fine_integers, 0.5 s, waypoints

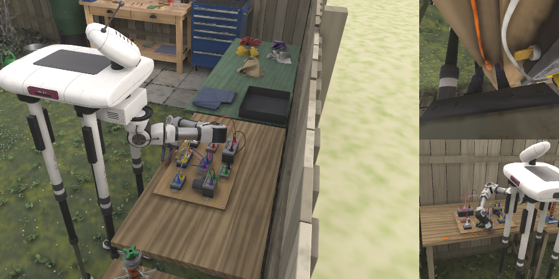R 258 221 825, 0 -59 -81, 100 1 -1, 26. Base. Camera 868 -1113 1984, -21 79 -57, 96 29 4
25753,22134,82507,18558,18698,-6090,2609,0,0,0

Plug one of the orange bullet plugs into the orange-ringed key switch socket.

25719,22145,81664,18519,18628,-6052,9,11,-3,-2
